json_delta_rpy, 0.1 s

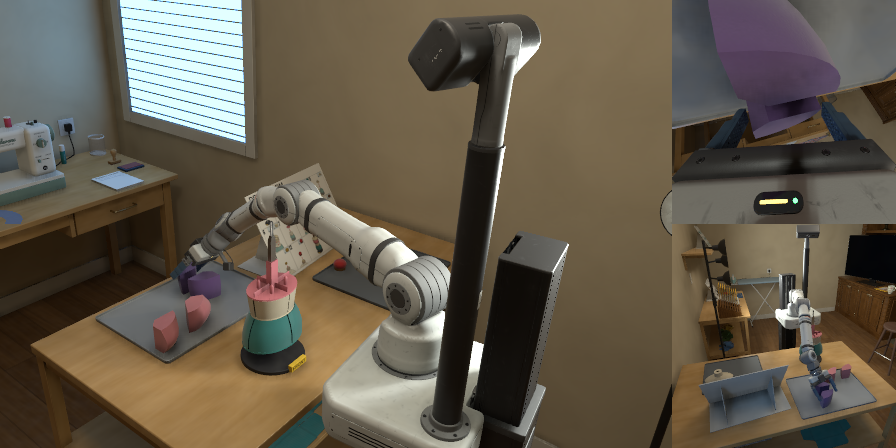R 882 -170 67, 62 24 -75, -8 97 24, 96. Base. Camera -305 964 977, 46 -78 -42, -86 -52 4

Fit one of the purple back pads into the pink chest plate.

{"arm": {"grip": 0.81}}
